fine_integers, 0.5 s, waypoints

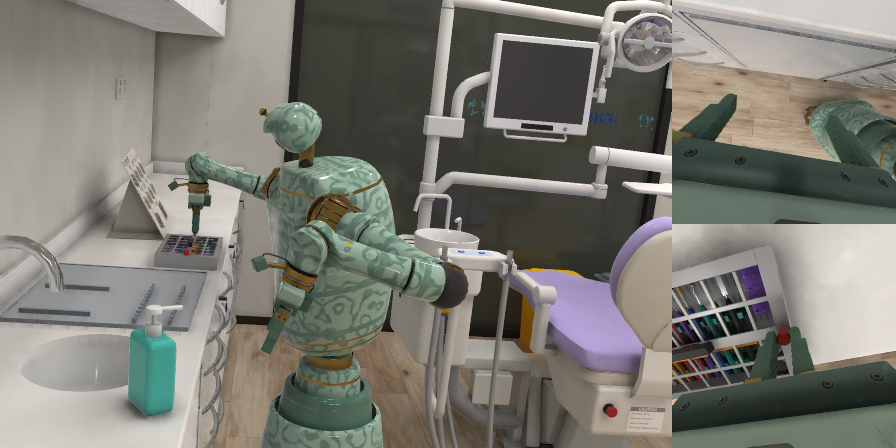R 280 -609 68, 1 0 -100, -26 -97 0, 16. L 304 444 82, 32 -12 -94, -34 -94 0, 110. Base. Camera 703 1800 600, -35 -92 -19, -94 34 9
27996,-60948,6830,-31143,4069,-112,1646,30428,44446,8158,29914,-5278,5240,11000,0,0,0

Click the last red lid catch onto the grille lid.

27996,-60948,6030,-31165,4097,170,42,30434,44495,8131,29889,-5428,5227,11000,17,1,3
